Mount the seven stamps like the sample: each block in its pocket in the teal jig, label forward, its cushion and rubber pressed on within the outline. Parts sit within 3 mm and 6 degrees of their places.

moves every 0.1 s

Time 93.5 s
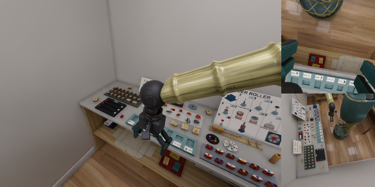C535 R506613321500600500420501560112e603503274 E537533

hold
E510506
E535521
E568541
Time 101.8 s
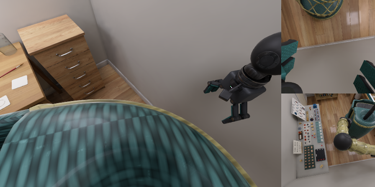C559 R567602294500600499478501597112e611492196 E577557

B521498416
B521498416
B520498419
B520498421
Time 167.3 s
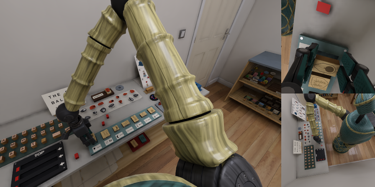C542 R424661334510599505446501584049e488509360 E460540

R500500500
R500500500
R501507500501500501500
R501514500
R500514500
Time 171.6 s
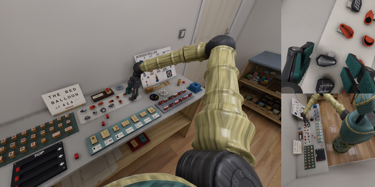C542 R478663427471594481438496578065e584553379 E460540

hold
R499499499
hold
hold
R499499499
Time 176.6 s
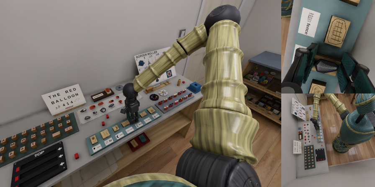C542 R483665373501600500444501583056e572527375 E460540

R500499500
R500493500
R500489501500499500500
R500490507499494500500
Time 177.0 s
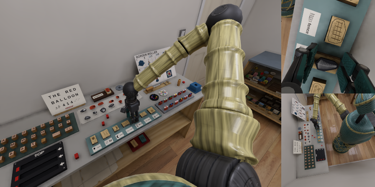C542 R483663373501600499444501583051e573526374 E460540

R500494515498489499505
R501497521498485499500
R501498524498483499500
R501498524497482499500
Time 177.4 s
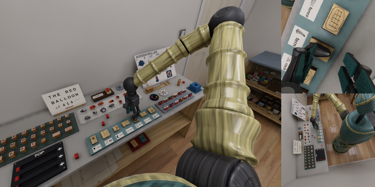C542 R484661381502600496428504569056e576529374 E460540

R500498524497481499500
R500499524497481499500
R501499524497482499500
R501499524497482500500
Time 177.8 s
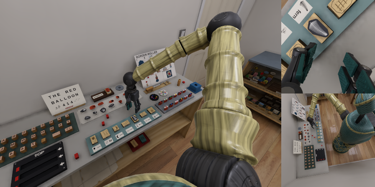C542 R484661392505600492412508546056e576533376 E460540

R501499524497482500500
R501499524497482500500
R500499525497482500500
R501499525497482501500
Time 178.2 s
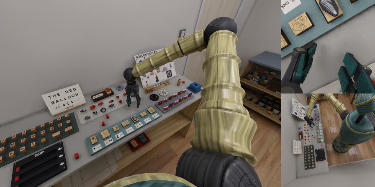C542 R484661403508599488402510520056e575537378 E460540

R501500524497482501500
R501500524497482501500
R500500524496482500500
R501500524496482501500
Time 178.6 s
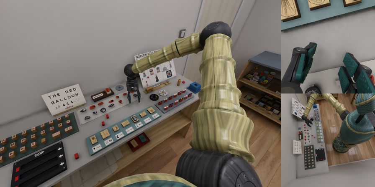C542 R485661414510598485401509492056e573541380 E460540

R501500524496482501500
R501501524496482501500
R500501524496482502500
R501501523496482502500
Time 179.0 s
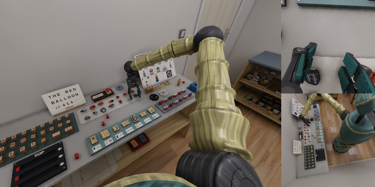C542 R486661425512597481407505464056e569546383 E460540

R501501524496482502500
R501502524496482502500
R500502523496483502500
R501502519496486502500
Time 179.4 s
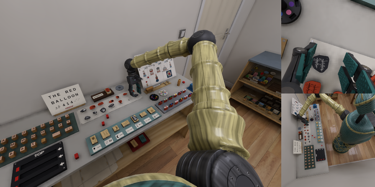C542 R486662435515596477420498441056e564550385 E460540

R500501513497491501500
R501501506499495500500
hold
hold
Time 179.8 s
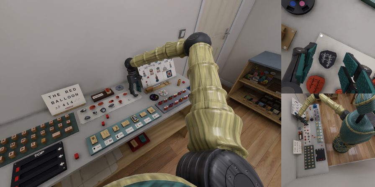C542 R486663439516596476426496433056e561552386 E460540

hold
R501508497500501500492
R502516495
R502514496
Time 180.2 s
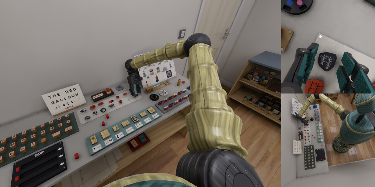C542 R487666438516596476425496434048e561554387 E460540

R501507498
R500502498
R500501498
hold
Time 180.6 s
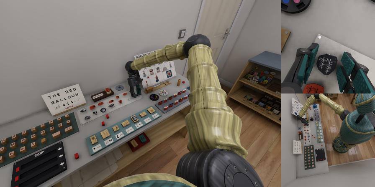C542 R487668438516596476425496434048e561555387 E460540

R500500500500500500483
hold
R499499499
hold
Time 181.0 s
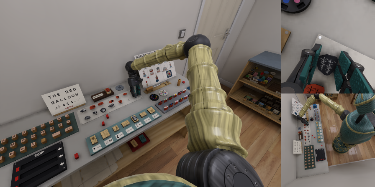C542 R487669438516596476425496434037e561555387 E460540

R500498499
R500492499
R499485497501500500500
R493483486
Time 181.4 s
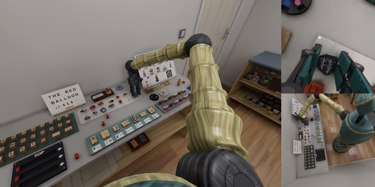C542 R487666437516596476425496434037e562553386 E460540

R487485472502501501500e507485495
R482486461503502501500
R479485455503502502500
R479486454503502502500
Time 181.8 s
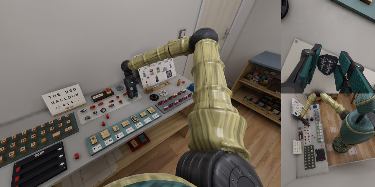C542 R480660422514597480424498435037e566547384 E460540

R478487454503502502500
R478489453503502502500
R477490452503502502500
R478493452503503502500
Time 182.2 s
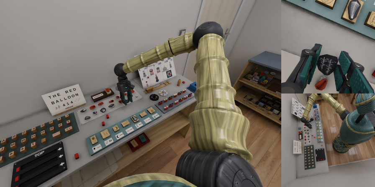C542 R471655402510598486422499438037e567541382 E460540

R478495452503503502500e489485497
R477498452503502503500e484485498
R478501453503502502500
R478504453503502502500
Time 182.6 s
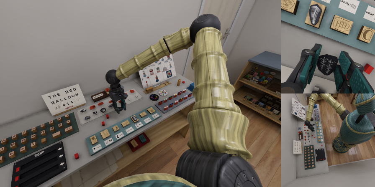C542 R461654381507599491420500441037e559534381 E460540

R478506453503502503500
R478508453503502503500
R478509453503502503500
R478511453503502502500
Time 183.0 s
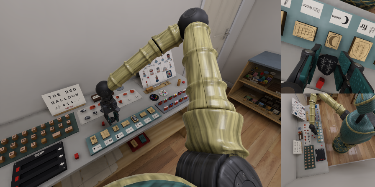C542 R451657361503600496418501443037e545529381 E460540

R480513456502502502500
R483511464502502502500
R488507475
R494503486500501501500
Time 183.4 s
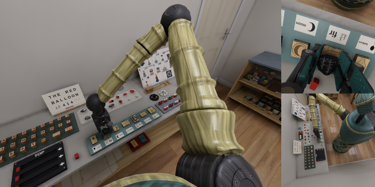C542 R444662345501600500416501445037e529527381 E460540

hold
R500500500500500501500
R500500501
hold
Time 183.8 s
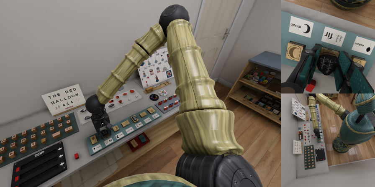C542 R444662344500600500416500446037e528528381 E460540

hold
hold
hold
R500500501
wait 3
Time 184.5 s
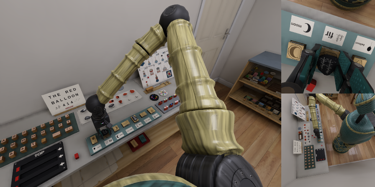C542 R444662344500600500416500446037e529528381 E460540

R500504499
R500509499
R500510500
R500508500
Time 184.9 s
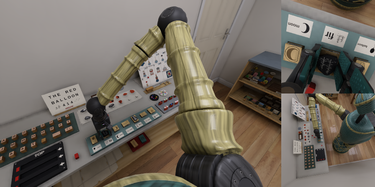C542 R444666344500600500416500446037e527529381 E460540

hold
hold
R500502499500500499508
R500500499
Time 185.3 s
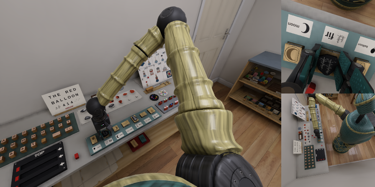C542 R444666344501600500416501446037e526529381 E460540

R500500499500500500500
R500500500500500500510
R501500500500500500504
R500499500
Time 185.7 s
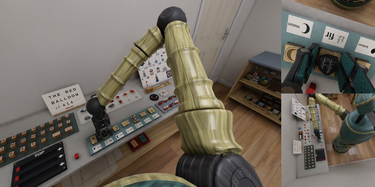C542 R444666344501600500416501446043e527529381 E460540

R500493499
R498488502
R491489513498499498500
R483493526495498497516
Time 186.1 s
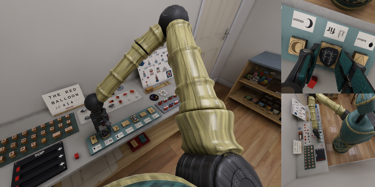C542 R441662348502600498417501445041e528528381 E460540

R477497535493498496500
R474498540493497495500
R473499541493497495500
R472499541492497496500
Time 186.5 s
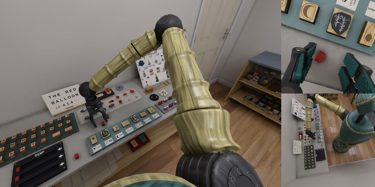C542 R430661366510599487419500441057e525535384 E460540

R472499542492497496500
R473499542493497496500
R473498542493497496500
R474498539493498496500
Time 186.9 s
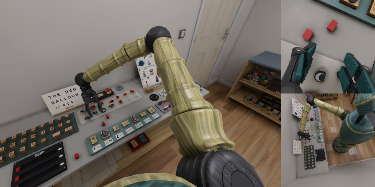C542 R418660384517595475422497438058e516546386 E460540

R478498532495498497500
R485499523497498498500
R492499511
R498500503500500500500
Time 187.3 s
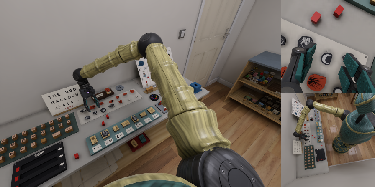C542 R413660393520593470423496437058e507553386 E460540

hold
hold
R503514495499500500477e498503500
R506526491e498510502
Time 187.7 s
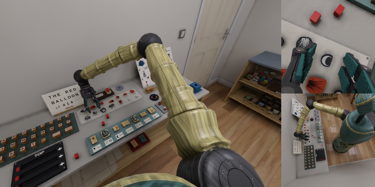C542 R414663392520593469423496437050e507553387 E460540

R505523492499500500500
R502510496
R501503498
R500501499
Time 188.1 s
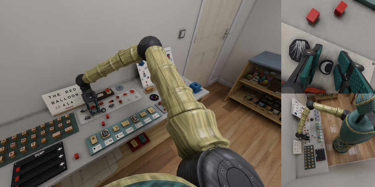C542 R415668390520593469423495437035e507556387 E460540

hold
R500500500500500500483
hold
hold
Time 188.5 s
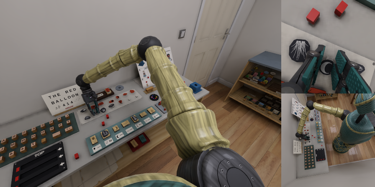C542 R415668390520593469423495437025e507556387 E460540

hold
R500498500
R500489500
R501479498500500500504
R511477489502501501500
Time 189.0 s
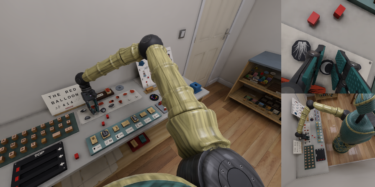C542 R415664390520593469423495437024e509554387 E460540

R523480480505502502500
R532480473507502503500e539468497
R537480469508503504500e544467495
R539484467508503504500e546471494
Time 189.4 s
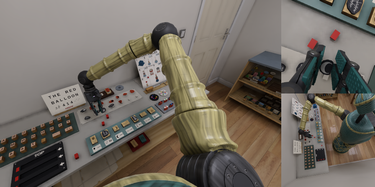C542 R428655379514597478421498439025e525541386 E460540

R541490466508503504500e544476493
R541500466508503504500e539481493
R541508466508503504500e533486493
R539515466507503504500
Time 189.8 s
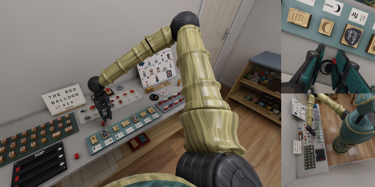C542 R445654364506599491418500443025e542532383 E460540

R537518468507503504500
R530517475506502503500
R520512483504501502500
R510507491
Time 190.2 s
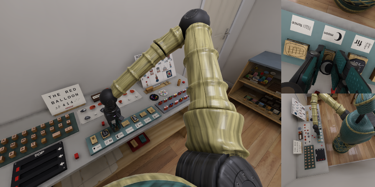C542 R458661353501600500416500445025e550531381 E460540

hold
R500500499500500500500
hold
hold
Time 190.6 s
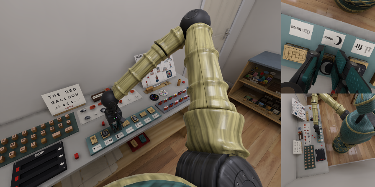C542 R459662352500600500416500445025e550531381 E460540

R500505500
R500510500
R500510500
R500507500
